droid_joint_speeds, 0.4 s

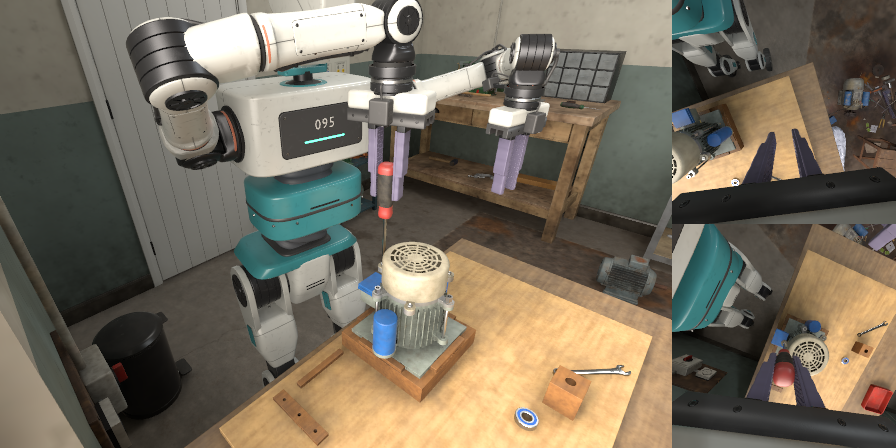R joints 123 16 -90 96 -58 96 -32, 365 -16 329, 0 0 -100, 91 41 0, 29. L joints 120 61 -100 110 110 -101 50, 400 289 270, 0 0 -100, 0 100 0, 30. Torso joints 390. Base. Camera 808 -420 597, -73 49 -49, 57 82 -2

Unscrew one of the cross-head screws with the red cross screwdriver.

[-0.25, 0.00, 0.30, 0.01, -0.19, 0.22, -1.86, 1.00, 0.00, 0.00, 0.00, 0.00, 0.00, 0.00, 0.00, 0.77, -0.002, 0.000, 0.000, 0.000]
